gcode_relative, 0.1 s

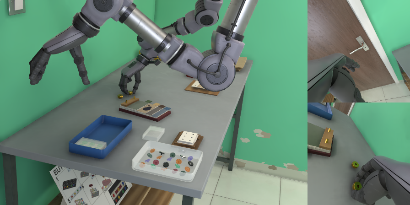R 372 -514 16, 0 0 -100, 89 45 0, 17, tips 15 31 124, 22 63 125, 5 63 125, -12 43 56, -28 40 51. L 506 290 317, 0 0 -100, -100 0 0, 96, tips 15 12 123, 26 -105 124, 5 -106 125, -16 -106 122, -40 -102 103. Base. Camera 297 1235 626, -2 -94 -35, -100 -1 6

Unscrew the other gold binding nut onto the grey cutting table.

T1 G91 G1 X0.0 Y0.0 Z0.0 A0.0 B0.0 C0.0 S2.4
T1 M100 (thumb) -0.5 -4.9 1.5
T1 M100 (index) 0.5 3.5 1.0
T1 M100 (middle) 0.0 1.4 0.7
